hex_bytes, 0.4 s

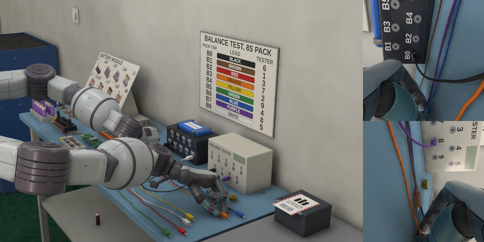R 117 747 1340, 49 60 -63, 83 -9 56, 0, tips 21 45 153, 24 72 155, 9 54 84. L -167 745 1861, -37 62 69, -84 9 -54, 0, tips 19 -48 153, 26 -73 156, 8 -54 85. Base. Camera 763, 0 32 95, 100 0 0

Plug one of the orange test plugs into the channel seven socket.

66084C5FD73D82C75BFEF7F77D580F7F583280C7FD80F7D96687FF5EE8B88188A6FFF8008468227F27BA82780D8007CD800800800
